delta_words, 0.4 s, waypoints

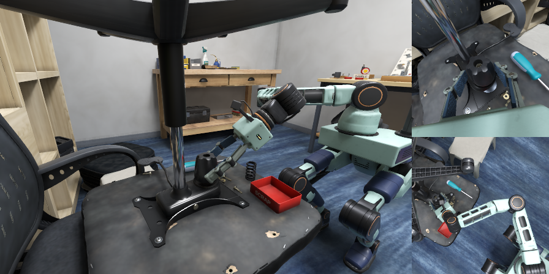R 11 259 486, -75 65 -14, -19 -1 98, 77. Base. Camera 886, 0 33 94, 100 0 0

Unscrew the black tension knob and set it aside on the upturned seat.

R near 2 cw 19 tipright 2 open 1 B500500500
